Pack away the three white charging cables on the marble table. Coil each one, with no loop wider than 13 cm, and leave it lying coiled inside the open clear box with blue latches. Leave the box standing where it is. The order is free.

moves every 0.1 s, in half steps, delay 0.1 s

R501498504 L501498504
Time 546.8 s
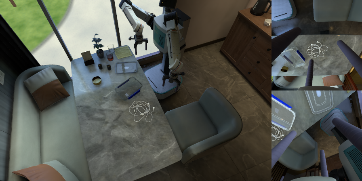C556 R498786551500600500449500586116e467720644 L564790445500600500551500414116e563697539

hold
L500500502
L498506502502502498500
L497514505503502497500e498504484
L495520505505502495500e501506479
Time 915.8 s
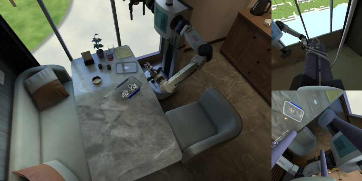C556 R493698560500600500449500586116e479657655 L510740465442485580419498441012e622724473

L504500507451488564500
L503502505451488564500
L503502505451488564500
L501502506451488564500
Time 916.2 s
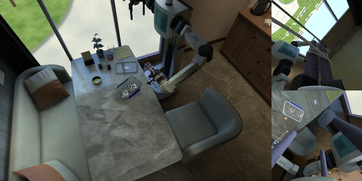C556 R493698560500600500449500586116e479657655 L511741465442486580440440447012e623725473

L501502506451490564500
L501502504451490562500
L499504504451490562500
L499502504455492562500
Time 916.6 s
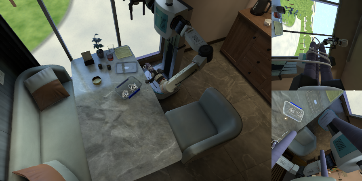C556 R493698560500600500449500586116e479657655 L511742465442488581483405474012e624726473

L501500504464494547500
L500500502478496530500
L501498504489498515500
hold
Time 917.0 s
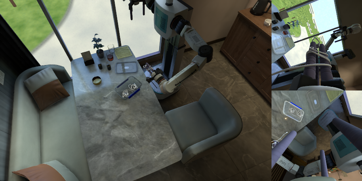C556 R493698560500600500449500586116e479657655 L511743465442489581514401496012e623726473

hold
hold
hold
L500498500492494494500
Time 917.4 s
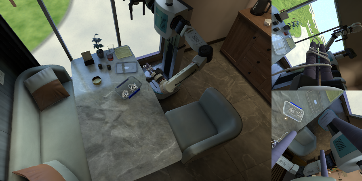C556 R493698560500600500449500586116e479657655 L511743465442489581515401497012e623726473

L497500497487488487500
L499498496481482482500
L499498494479478478500
L498500492476474477500
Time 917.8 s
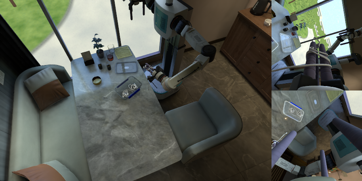C556 R493698560500600500449500586116e479657655 L510743464434504575504400508012e629728475

L495502489478472474500
L495500487480470474500
L495500489480468474500
L495500489480468474500
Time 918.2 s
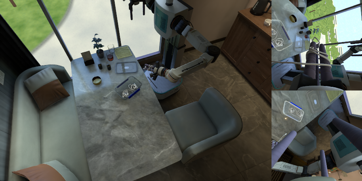C556 R493698560500600500449500586116e479657655 L509744461423528557481404522012e639733479

L497500488482468473500
L497500486485464471500
L498500482487460470500
L498498482487460468500
